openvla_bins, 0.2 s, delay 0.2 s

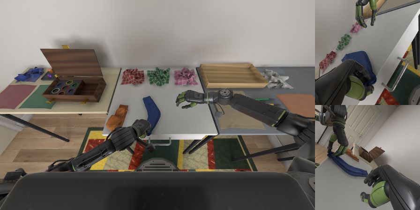R 138 4 620, -47 40 78, -85 -45 -28, 24, tips 15 27 124, 21 66 125, 4 67 125, -13 67 122, -27 68 110. L -65 156 580, 0 57 82, -41 75 -52, 13, tips 15 -33 124, 21 -60 125, 4 -60 126, -12 -61 121, -28 -63 109. Base. Head 0 55. Camera 1363, 0 -57 -82

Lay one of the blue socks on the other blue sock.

128 129 127 128 128 128 64 128 128 128 128 128 128 128 128 128 128 128 128 128 128 128 129 125 129 111 121 133 6 128 124 128 128 133 128 128 133 128 128 131 128 128 132 128 128 128 128 128 128
